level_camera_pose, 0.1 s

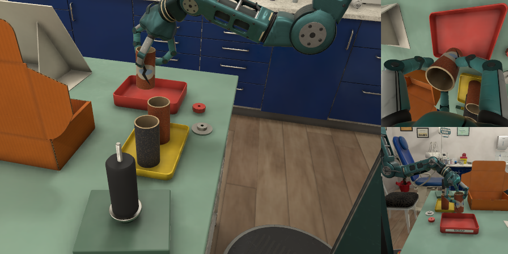R -114 332 817, -38 92 13, 65 36 -67, 50, tips 0 -33 143, 29 17 144, -29 17 143. Base. Camera 1320, 2 56 83, 100 -4 0
R472583454462592513565536433050t500500500i500500500m500500500 B500500500

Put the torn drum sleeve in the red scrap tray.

R472587463465592516560535428035t500505499i488496495m512495496
